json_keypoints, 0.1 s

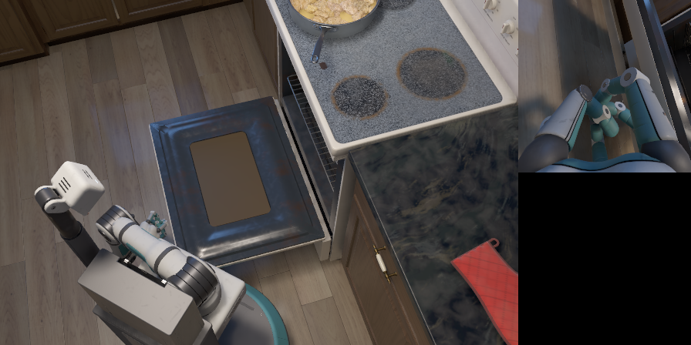R 370 444 232, 91 0 -41, 0 -100 0, 3, tips 0 13 95, 3 -14 117, -1 -2 117, -10 -8 115, -10 -18 110. Camera -311 -507 2332, 43 29 -85, 49 -87 -5
{"arm": {"points": [260.3, 444.7, 281.1, 370.0, 455.8, 232.4, 369.9, 432.7, 232.5], "thumb": [0.0, 13.4, 95.2], "index": [3.3, -14.4, 116.6], "middle": [-0.8, -2.2, 117.0], "ring": [-10.4, -7.6, 114.5], "little": [-9.6, -18.2, 110.1]}}

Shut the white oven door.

{"arm": {"points": [260.6, 444.6, 258.8, 370.4, 458.3, 210.2, 370.3, 429.9, 210.3], "thumb": [0.0, -5.5, 129.7], "index": [13.8, 1.6, 26.2], "middle": [13.2, 7.3, 21.3], "ring": [-11.4, 9.4, 20.0], "little": [-11.6, 5.8, 23.6]}}
